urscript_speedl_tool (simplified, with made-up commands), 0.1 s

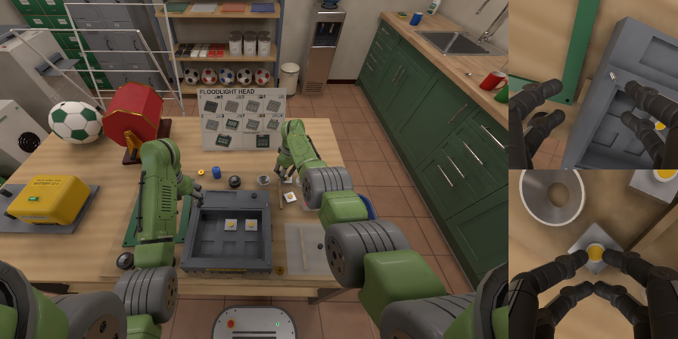R 139 744 563, 0 100 0, -76 0 -65, 13, tips 18 -12 146, 18 17 146, -18 7 144, -18 -7 144. L -236 640 352, 0 100 0, 94 0 33, 62, tips 18 39 147, 18 -39 146, -18 -39 147, -18 39 147. Base. Head 0 52. Camera 787, 0 79 62, 100 0 0

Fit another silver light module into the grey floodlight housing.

right: speedl(in_tool([0.001, -0.007, 0.001, 0.00, 0.00, 0.00]), a=5)
right: rq_move(234)
right: set_thumb([0.000, -0.012, 0.004])
right: set_index([0.000, 0.032, 0.010])
right: set_middle([0.000, 0.018, 0.007])
right: set_ring([0.000, -0.014, 0.004])
left: speedl(in_tool([0.000, 0.000, 0.000, 0.00, 0.00, 0.00]), a=5)
left: rq_move(130)
left: set_thumb([0.000, 0.000, 0.000])
left: set_index([0.000, 0.000, 0.000])
left: set_middle([0.000, 0.000, 0.000])
left: set_ring([0.000, 0.000, 0.000])
set_base([0.000, 0.000, 0.00])
set_head([0.00, 0.00])
